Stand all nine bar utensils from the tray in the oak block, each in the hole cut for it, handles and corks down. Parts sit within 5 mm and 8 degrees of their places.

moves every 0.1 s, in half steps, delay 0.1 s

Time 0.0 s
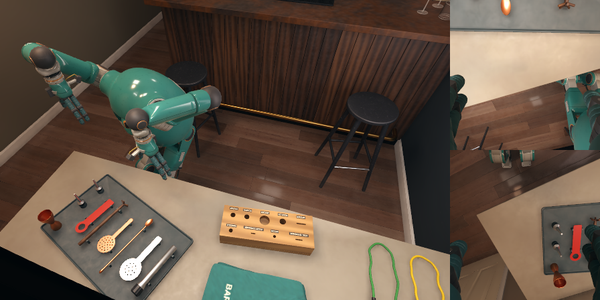C549 R348677450500600500579500439126t500425646i512574647m488574647e306647504 L431704407500600500421500561126t500575645i512426647m488426647e484664455

hold
R502494501e496506491 L500494500
R502480504499500502500e493510477 L502480501499500502500e508492495
R502464504e495502474 L501464503e512482491
R503448502497500501500e503484483 L501452503e512470488
R502438504e514464497 L503442502497500501500e510464487
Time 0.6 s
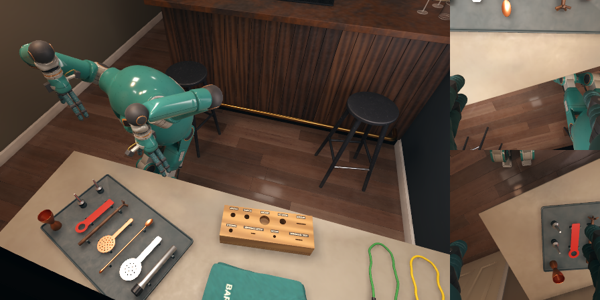C549 R349670451499600499579500439126t500425646i512574647m488574647e305646500 L431696407499600499421500561126t500575645i512426647m488426647e486660454

R502444504499500502500e516454507 L502444504e509464489
R502454504e514454511 L501452503e509466489
R502460501e512458512 L500460500e508468486
R500458500e515458514 L500460500500500500500e509472485
R500462500e514460515 L500462500e510478483
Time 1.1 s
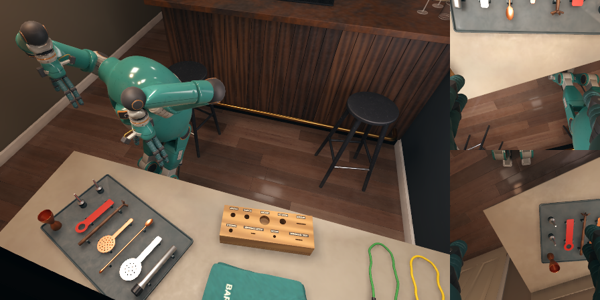C549 R350656452499600498579500439126t500425646i512574647m488574647e310634503 L432683408499600498421500561126t500575645i512426647m488426647e489651451

R500466500e517464515 L500466500e508488475
R499470497e520466517 L498470499e505504461
R495480492501500498500e524470519 L498480496503500499500e499530443
R491496488504500498500e520482514 L492494493504500498500e491530448
R493508489 L491504492502500497500e489512472
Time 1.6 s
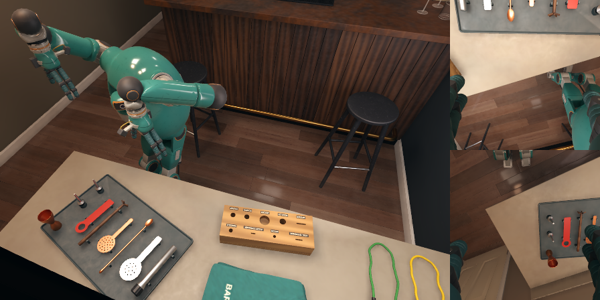C549 R349649451499600499579500439126t500425646i512574647m488574647e314627507 L432676408498600499421499561126t500575645i512426647m488426647e490652442

hold
R498500499
hold
hold
hold
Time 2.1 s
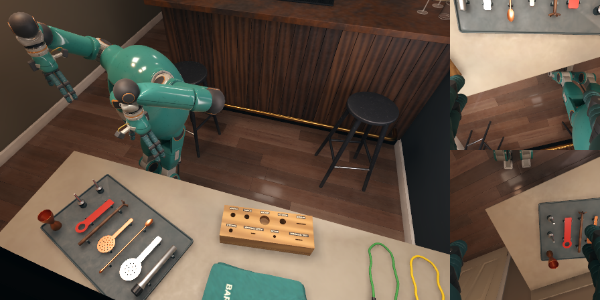C549 R348651450500600500579500439126t500425646i512574647m488574647e315626507 L431677407500600500421500561126t500575645i512426647m488426647e488654439

hold
hold
hold
hold
hold
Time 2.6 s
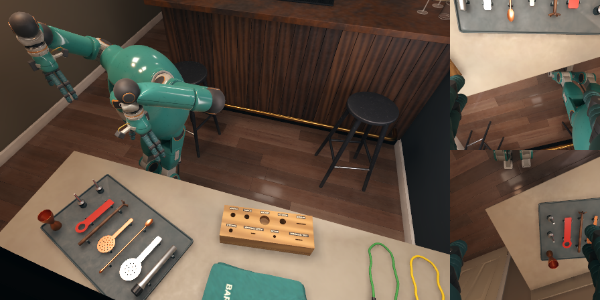C549 R348650450500600500579500439126t500425646i512574647m488574647e315626507 L431677407500600499421500561126t500575645i512426647m488426647e488654439

hold
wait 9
R500500496497500501500
R499504486495500501500
R498508476490500506500
R498510464484500507500
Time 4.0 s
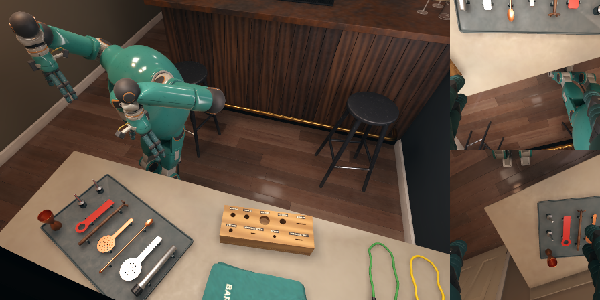C549 R348651449499600498579500439126t500425646i512574647m488574647e315626507 L431677407500600499421500561126t500575645i512426647m488426647e488653439

R497510454480500509500
R495512446476498513500
R494510436470496515500
R493506426465494519500
R492502419463492522500
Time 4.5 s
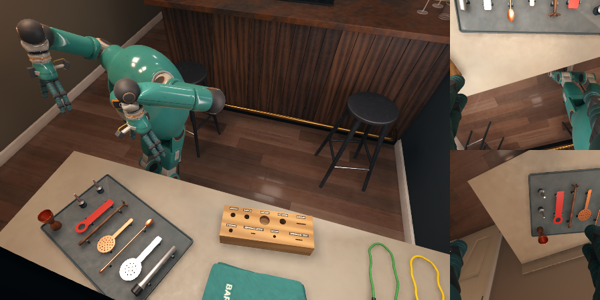C549 R346654433488596476580495441126t500425646i512574647m488574647e318628505 L431677407500600499421500561126t500575645i512426647m488426647e488653439

R493496414459488527500
R496488409457484530500
R501480408454478535500
R510470406453472540500
R520460407451468543500
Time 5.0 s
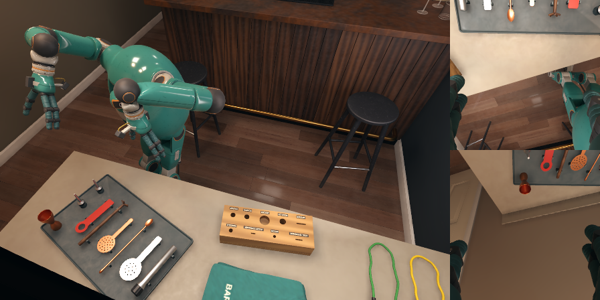C549 R345651411471577443588498453126t500425646i512574647m488574647e321629503 L431677407500600499421500561126t500575645i512426647m488426647e488653439

R538452413451462548500
R555448423451456555500
R575448433454452559500e517512487
R597454446458448563500e518516485
R616464462459444569500
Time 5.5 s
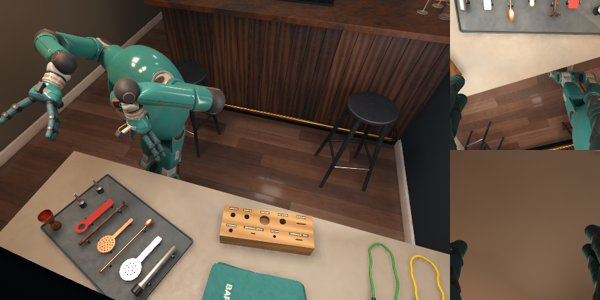C549 R359636386477526406594532486126t500425646i512574647m488574647e328632499 L431677407500600499421500561126t500575645i512426647m488426647e488653439

R627472478461442570500
R618452493459444569500
R599430505456446569500
R589432515458450571500
R582454526461454574500
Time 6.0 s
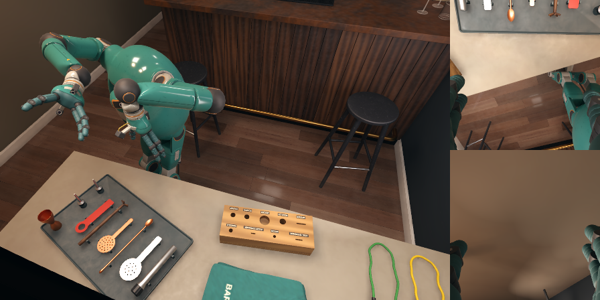C549 R390622383523489403556583504126t500425646i512574647m488574647e331632498 L431677407500600499421500561126t500575645i512426647m488426647e488653439

R577482532466458577500
R565506532471462580500
R550528530476466583500
R531546526480472584500
R513558522484476581500e502496504
